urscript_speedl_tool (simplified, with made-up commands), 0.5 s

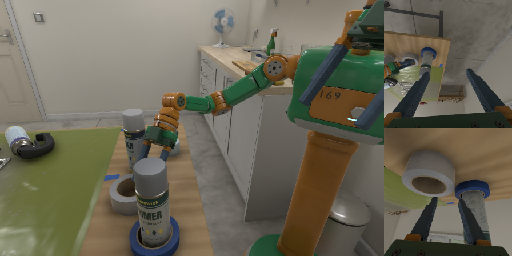R -119 373 445, -31 71 -63, 90 0 -44, 45. L 201 110 290, -51 84 -20, 36 0 -93, 80. Camera 1199, 0 45 89, 100 -1 0

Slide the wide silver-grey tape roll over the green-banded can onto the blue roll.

right: speedl(in_tool([0.051, 0.003, 0.067, 0.00, 0.00, 0.00]), a=5)
right: rq_move(112)
left: speedl(in_tool([0.000, 0.000, 0.000, 0.00, 0.00, 0.00]), a=5)
left: rq_move(1)
